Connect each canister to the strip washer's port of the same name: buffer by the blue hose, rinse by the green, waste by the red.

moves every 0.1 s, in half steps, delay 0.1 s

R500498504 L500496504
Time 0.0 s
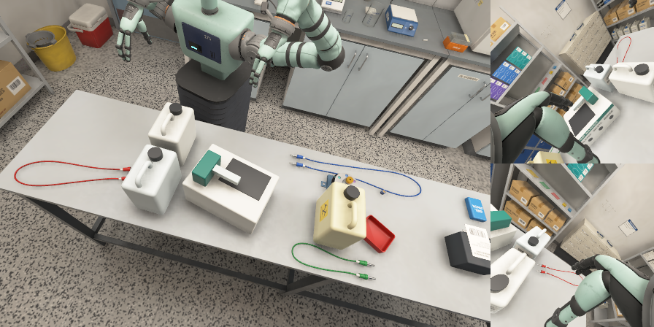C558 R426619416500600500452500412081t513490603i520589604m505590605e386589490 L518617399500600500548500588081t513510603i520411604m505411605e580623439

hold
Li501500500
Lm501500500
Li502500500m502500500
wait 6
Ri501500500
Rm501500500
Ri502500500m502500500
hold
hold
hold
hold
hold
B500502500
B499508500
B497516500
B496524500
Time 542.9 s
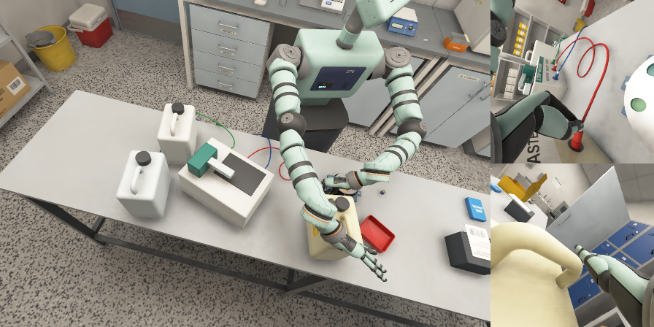C558 R588675283527593474573463442026t548587562i522621581m504629586e546646377 L587698341487592464594501466000t518462603i514456606m505464558e666661396

L500504502
Rt499501500 L500496502
Rt501500500 L500486504500492500500t496499500i501505498
Rt501500500 L499478506500480500500t496507501i500497500m500500501e516480498
L501472510500472500500t496515501i499488500m500500503
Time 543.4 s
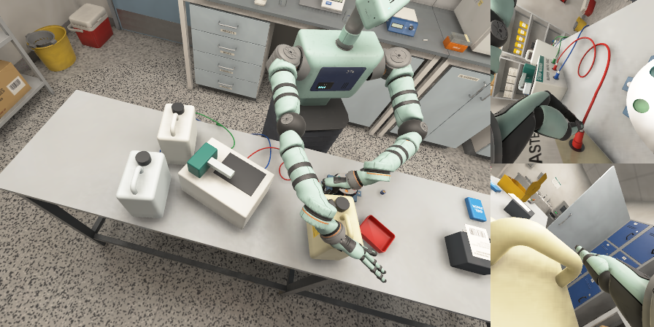C558 R588676282527593475573463442025t547587562i522621581m504629586e546646377 L587697341488593464595500468000t516463603i514456606m505464559e667661395

L501468512500468500500t497517501i499485500
L499474510500476500500i499488500
Rt499500500 L500486504500490500500
Lt500502500
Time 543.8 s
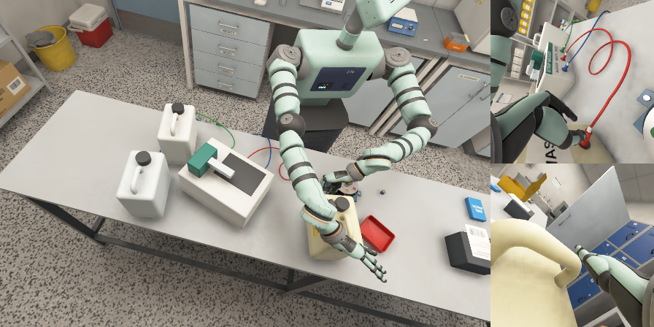C558 R588675282527593474573463442026t548587562i522621581m504629586e546646377 L587692342496593462599500489013t513479605i513443605m505464562e672655395

hold
hold
L501504490
L501512476
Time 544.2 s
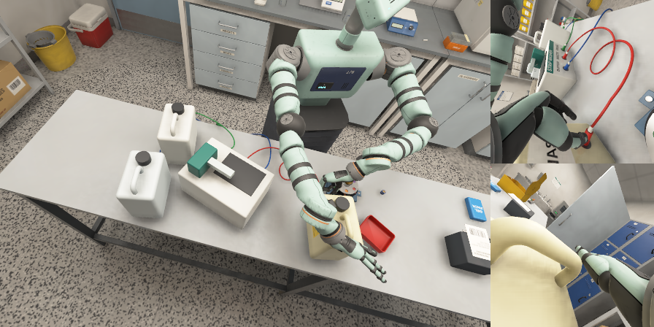C558 R588676282527593475573463442025t547587562i522621581m504629586e546646377 L587692342496593462599500490016t513481604i513441605m505464562e671654395

R501502508 L501520474
R501508508 L500526482
R501510508 L501524492500500500500
R501508508 L502518500
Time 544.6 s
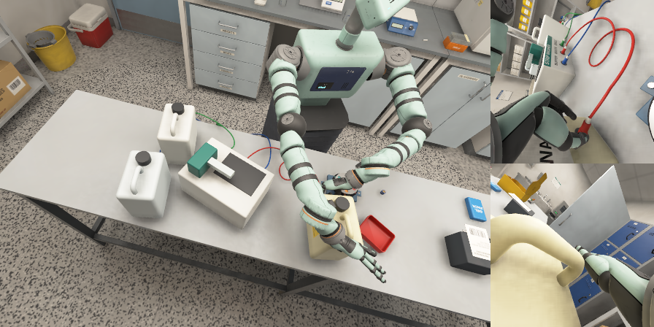C558 R588677282527593475573463442025t547587562i522621581m504629586e547646377 L587696336496593463599500489016t513481605i513441605m505464562e667657395

R501502510 L502510502
L502504504
L502502504
hold
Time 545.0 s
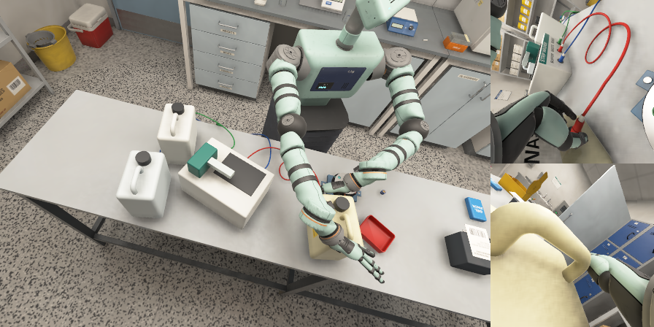C558 R588679282527593475573463442025t547587562i522621581m504629586e547647377 L587700336496593463599500489016t513481605i513441605m505464562e666659395

hold
L502496502t500496500i500503500
Lt500494500i500506500
hold
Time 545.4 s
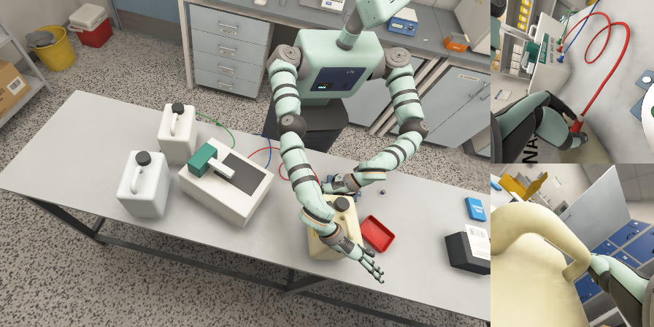C558 R588679282527593475573463442025t547587562i522621581m504629586e547647377 L587700336496593463599500489014t513479605i513442606m505464562e667659395

Lt500495500i500506500
Lt500496500i501506500
Lt500496500i501506500
Lt500495500i500501500
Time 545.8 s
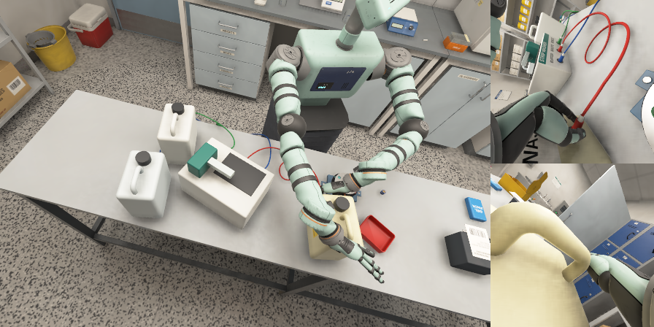C558 R588679282527593475573463442025t547587562i522621581m504629586e547647377 L587700336496593463599500489005t513474605i513448606m505464562e666659395

Lt500497499i500505498
Lt500493498i501509497m500500498
Lt501490496i502513495m500500497
hold
L501496506t500489497i502513496m500500497
L503496508
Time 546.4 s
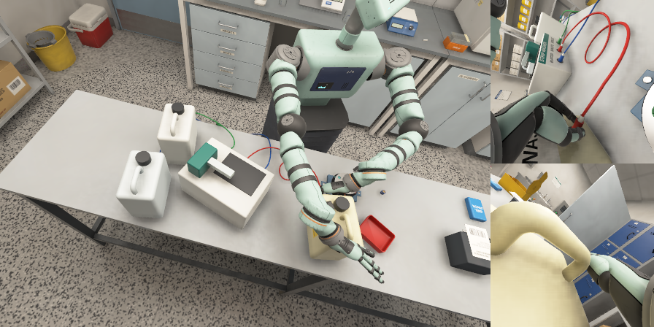C558 R588679282527593475573463442025t547587562i522621581m504629586e547647377 L587700336496593463599500489004t513473604i513450605m505463560e666659395

L503496508t501489497m500500497
L501496510
L501496510
Lm500500497
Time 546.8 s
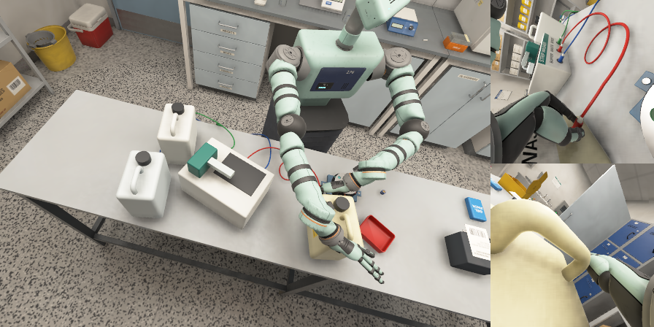C558 R588679282527593475573463442025t547587562i522621581m504629586e547647377 L587700336496593463599500490003t512472604i513449606m505463557e667659395

hold
hold
hold
R500496514 L501496508t503489497m500499499
R502496520 L501496510
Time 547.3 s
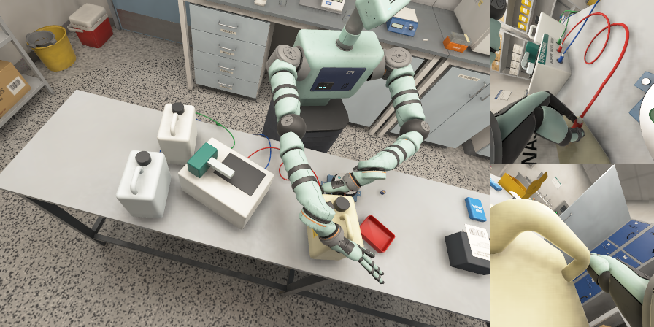C558 R588679282527593475573463442025t547587562i522621581m504629586e547647377 L587700336496593463599500490003t511472604i513449606m506463554e667659395

R501498524 L502496514
R501498526t499500500 L504496519
R505498529 L505494523
R507500529t501500500 L507494525
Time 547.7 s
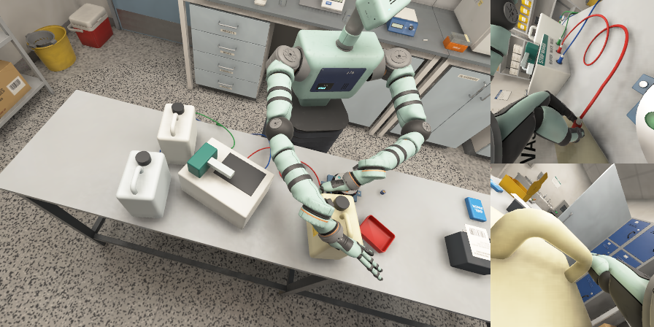C558 R588679284527593476573464441024t543588562i522621581m504629586e538651378 L587700338496593463599500490004t512472604i513450606m506462553e669659395

R509500527 L507494525
R509500527t504499500 L505494525t504491497i502511496m500500499
R509500525t506498500 L507494523t504489497i502512496
R507498525t506498500 L507494523t503491497i502511497
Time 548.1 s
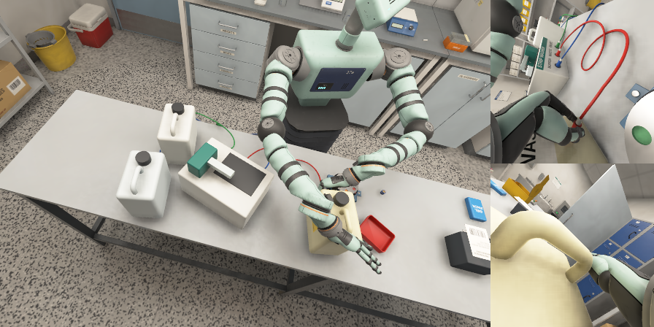C558 R588679288527593477573464441024t542589562i522621581m504629586e532653379 L588700342496593463599500489003t513472604i513450606m506462553e672660396

R509498525t506498500 L505494523t502492498i502510497
R509496523 L506494521t501493498i501509497
R507488509 L505494511t501492497i501510496
R505484493 L502496502t502491497i502511496
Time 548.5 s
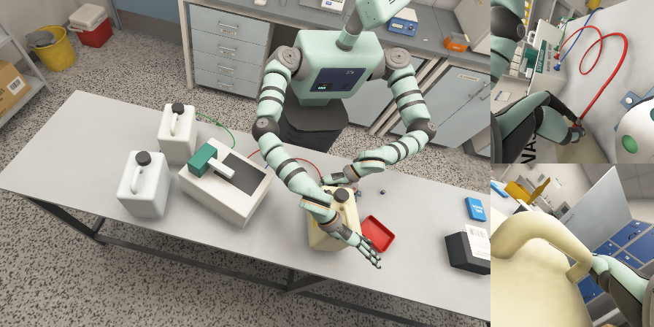C558 R589679291528593477573464442025t546588562i522621581m504629586e528655380 L589700345496593463599500490003t513472604i513449606m506462552e675660396

R503484490t504498500 L502494500t502490497i502512496
Rt499500500 Lt501491497i502510497
Lt500494498i501507498m500500501
Lt499496499i500506499m500500502
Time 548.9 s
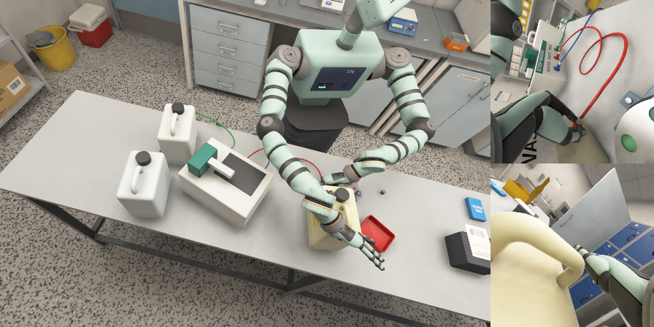C558 R589677289527593475573463442026t549586562i522621581m504629586e531653379 L589700345496593463599500489004t515472604i514450606m506462552e674660396

R502498504t499501500 Lt499494499i500507498
Lt499493498i501508497
Lt500496499i501504499
Lt500500499i500499500m500500499
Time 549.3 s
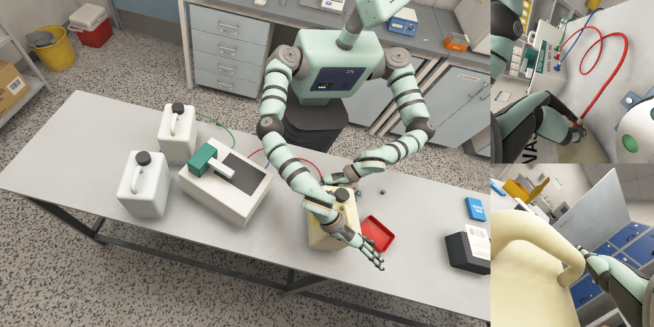C558 R589677289527593474573463442025t547587562i522621581m504629586e531653379 L589700344496593463599500489004t515473605i513450606m506462554e674660396

Lt500501500i500499500
Lt500502500i500498500
Lt500502500i500498500
Lt500503500i500497500
Lt499508500i499491500m500500502
Lt499508500i500491499m500502504
